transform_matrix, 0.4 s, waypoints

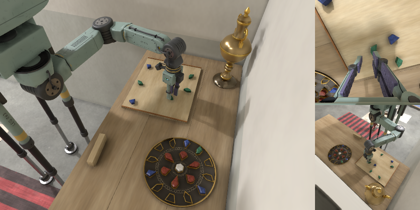R 626 309 70, 1 0 -100, 17 98 0, 28. Base. Camera 862 -341 794, -28 59 -76, 90 43 0
matrix: -0.985 0.173 0.005 0.626 0.173 0.985 -0.002 0.309 -0.005 -0.001 -1.000 0.070; gripper: 0.028
base: 0.000 0.000 0.000

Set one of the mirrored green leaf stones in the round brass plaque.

matrix: -0.983 0.181 -0.006 0.609 0.181 0.983 0.002 0.333 0.007 0.001 -1.000 0.053
